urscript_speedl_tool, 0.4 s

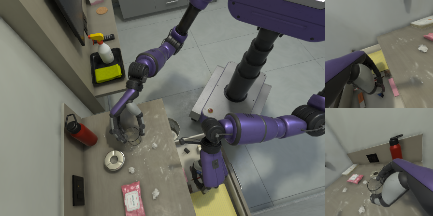R -213 891 302, 30 57 -76, -93 0 -37, 70, tips 27 33 218, 37 129 219, 7 129 219, -22 124 213, -48 127 191. L 110 1032 99, -30 95 -8, -35 -3 93, 0, tips 30 -68 195, 32 -92 197, 12 -77 116, -17 -73 103, -38 -71 94. Camera 1710, -6 89 45, 100 6 0

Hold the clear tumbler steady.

speedl(in_tool([0.000, 0.000, 0.000, 0.00, 0.00, 0.00]), a=5) # right
rq_move(172) # right
set_thumb([0.000, 0.000, 0.000]) # right
set_index([0.000, 0.000, 0.000]) # right
set_middle([0.000, 0.000, 0.000]) # right
set_ring([0.000, -0.003, 0.000]) # right
set_little([0.000, 0.000, 0.000]) # right
speedl(in_tool([0.048, 0.006, -0.148, 0.00, 0.00, 0.00]), a=5) # left
rq_move(255) # left
set_thumb([0.000, -0.003, -0.001]) # left
set_index([0.003, 0.007, -0.004]) # left
set_middle([0.001, -0.001, -0.010]) # left
set_ring([-0.002, -0.005, -0.010]) # left
set_little([0.001, -0.001, -0.007]) # left
